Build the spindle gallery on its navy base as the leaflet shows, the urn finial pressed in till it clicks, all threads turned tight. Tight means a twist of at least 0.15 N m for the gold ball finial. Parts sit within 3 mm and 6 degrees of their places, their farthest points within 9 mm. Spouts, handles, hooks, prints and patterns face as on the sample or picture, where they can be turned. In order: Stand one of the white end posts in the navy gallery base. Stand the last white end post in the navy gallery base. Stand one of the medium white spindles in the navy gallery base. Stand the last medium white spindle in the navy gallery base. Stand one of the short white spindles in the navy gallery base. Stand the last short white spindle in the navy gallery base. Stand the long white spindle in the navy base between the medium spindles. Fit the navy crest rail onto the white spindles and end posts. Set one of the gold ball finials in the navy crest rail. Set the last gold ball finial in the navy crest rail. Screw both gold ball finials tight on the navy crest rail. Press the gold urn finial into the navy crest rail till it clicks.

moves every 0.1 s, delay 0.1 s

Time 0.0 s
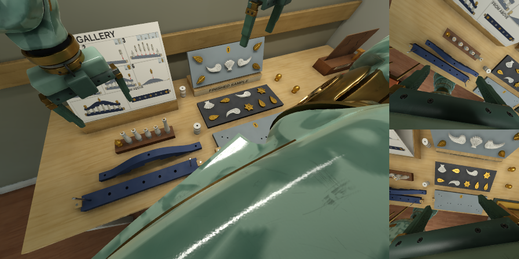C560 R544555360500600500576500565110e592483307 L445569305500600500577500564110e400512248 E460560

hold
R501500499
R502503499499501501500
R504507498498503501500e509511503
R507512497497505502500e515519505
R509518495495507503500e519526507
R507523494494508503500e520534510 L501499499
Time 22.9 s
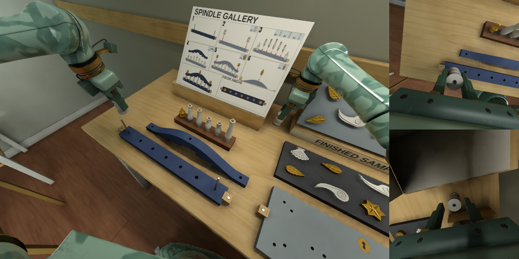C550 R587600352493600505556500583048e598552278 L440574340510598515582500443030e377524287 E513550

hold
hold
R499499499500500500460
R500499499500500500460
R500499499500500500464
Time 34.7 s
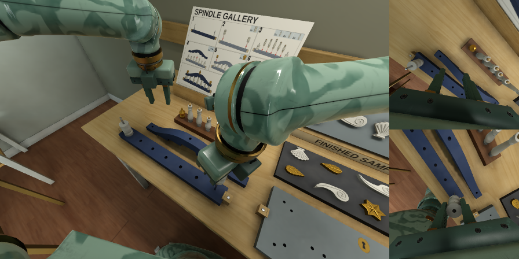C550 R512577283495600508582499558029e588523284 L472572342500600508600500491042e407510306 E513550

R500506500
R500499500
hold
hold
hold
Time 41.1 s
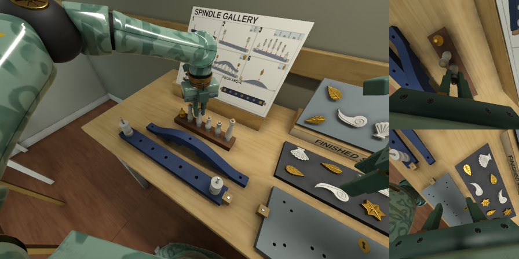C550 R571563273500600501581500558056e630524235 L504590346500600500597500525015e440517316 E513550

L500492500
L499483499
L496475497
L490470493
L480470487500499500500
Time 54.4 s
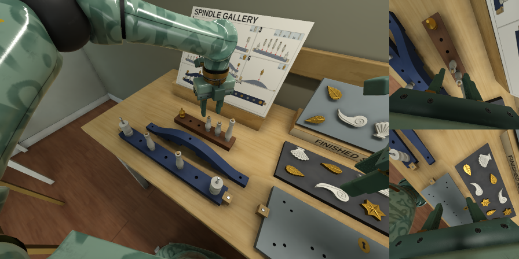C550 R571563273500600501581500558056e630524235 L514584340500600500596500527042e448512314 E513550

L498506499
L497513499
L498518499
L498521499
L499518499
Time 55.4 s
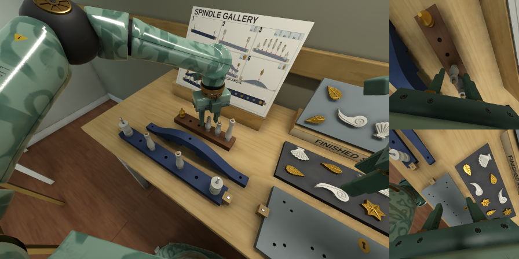C550 R571563273500600501581500558056e630524235 L513595339500600500596500527042e448518316 E513550

L500500499500500500460
L500499500500500500475
hold
L500495499
L500487499
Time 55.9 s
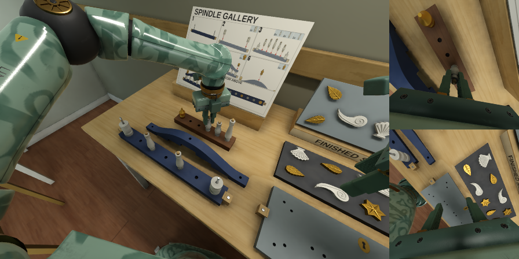C550 R571563273500600501581500558056e630524235 L513595339500600500596500527015e448518316 E513550

L497479499
L491473498
L480471496
L468473493
L459479491
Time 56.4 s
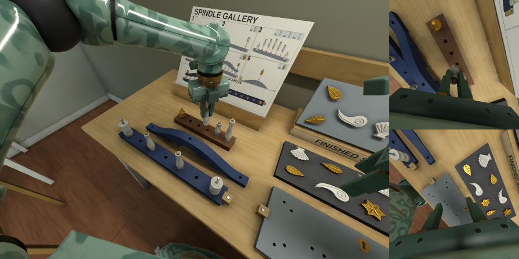C550 R571563273500600501581500558056e630524235 L509584339501600500596499527015e442511314 E513550

L454485490
L452490490
L450493489
L450496489
L450498489
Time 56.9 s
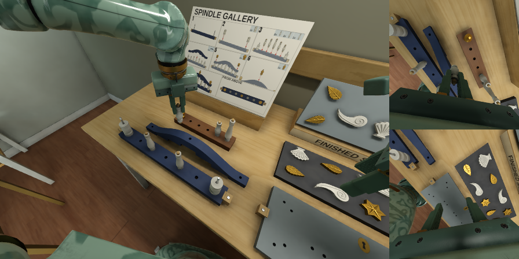C550 R571563273500600501581500558056e630524235 L484576334501600501596499527015e417505309 E513550

L450501489
L451504489
L455510490
L461515491
L472518494
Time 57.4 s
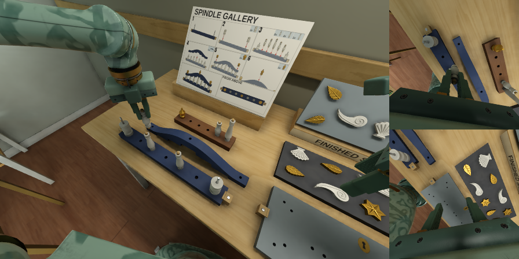C550 R571563273500600501581500558056e631524235 L458577329501600501596499527015e393510298 E513550

L485518497
L494513498
L499505499
L500501499
hold
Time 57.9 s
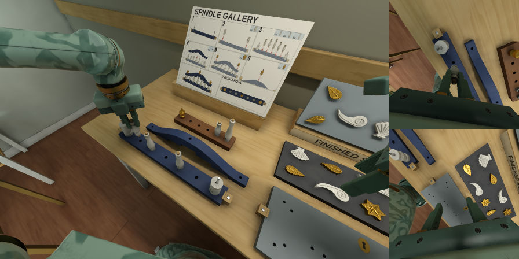C550 R571563273500600501581500558056e630524235 L450585327500600500596500527015e387515295 E513550

hold
L498508499
L497516499e495513501
L497517499
L499514500
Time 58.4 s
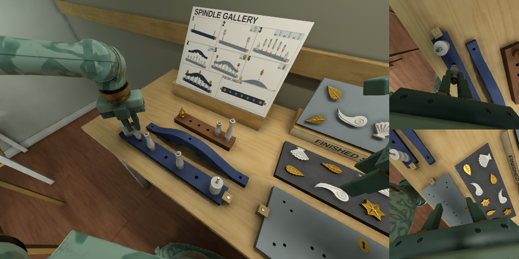C550 R571563273500600501581500558056e630524235 L449590327500600500596500527015e386518295 E513550

L500511500
L500510499
L500511499
L500512499
L500509499
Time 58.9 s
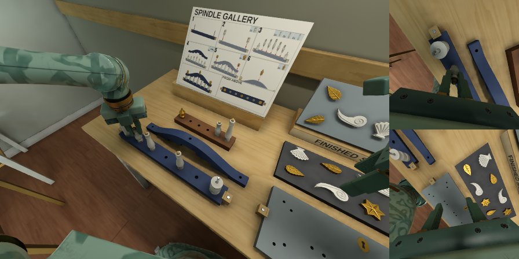C550 R571563273500600501581500558056e630524235 L449595328500600501596500527015e386521297 E513550

hold
hold
L500504499
L500501499499500500510
L500501499499500499505
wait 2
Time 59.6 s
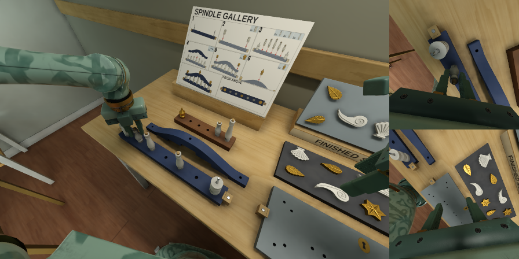C550 R571563273500600501581500558056e630524235 L449595327500600500596500527020e386522296 E513550

L500497500
L500490500
L500482500
L502477499
L506475500500500501522
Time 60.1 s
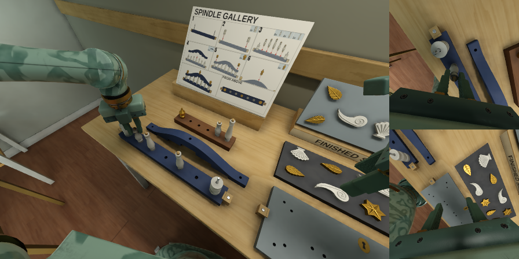C550 R571563273500600501581500558056e630524235 L449592327501600500596499527020e386520296 E513550

L518479502
L532484503
L543489504
L550494505
L554499505
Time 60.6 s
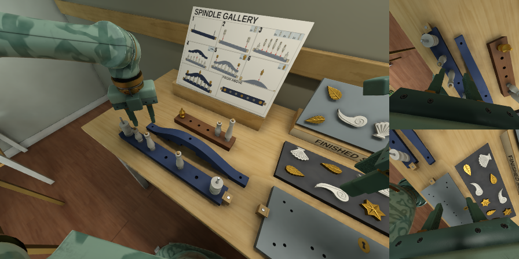C550 R571563273500600501581500558056e630524235 L462582328499600500596501527042e397512302 E513550

L554501505
L554502506
L554503506
L555503505
L554503505
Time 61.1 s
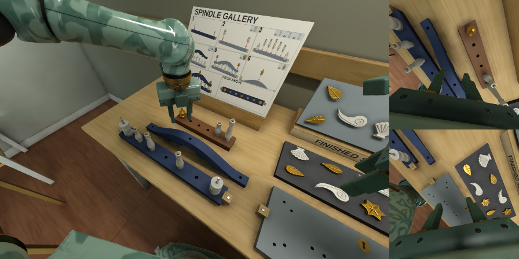C550 R571563273500600501581500558056e630524235 L492582331499600499596501527042e424509312 E513550

L551503505
L546503505
L536502504
L524501503
L511501502
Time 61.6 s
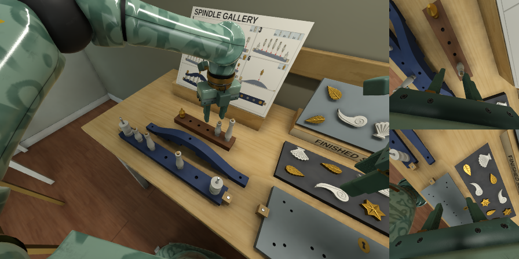C550 R571563273500600501581500558056e630524235 L518583333500600499596501527042e449512314 E513550

hold
hold
L499499500501500500500
hold
L500501499
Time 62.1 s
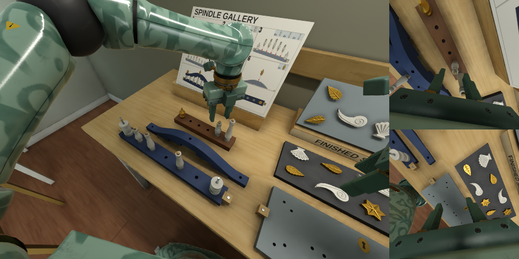C550 R571563273500600501581500558056e630524235 L521584334500600500596500527042e452513314 E513550

L502506499
L503512499
L502518500
L500521500
L499518500
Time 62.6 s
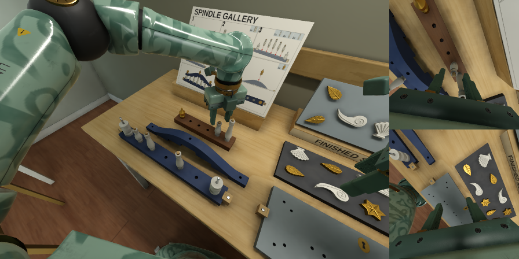C550 R571563273500600501581500558056e630524235 L522589333500600500596500527042e454516314 E513550

L500513499
L500506499
hold
hold
L500499500500500500460
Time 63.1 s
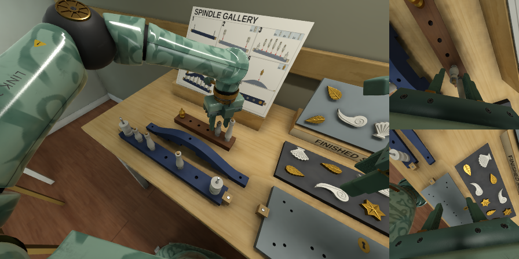C550 R571563273500600501581500558056e630524235 L522595333500600500596500527042e454520315 E513550

L500499500500500500460
L500499499500500500460
hold
L500498499
L500491500
L499481499
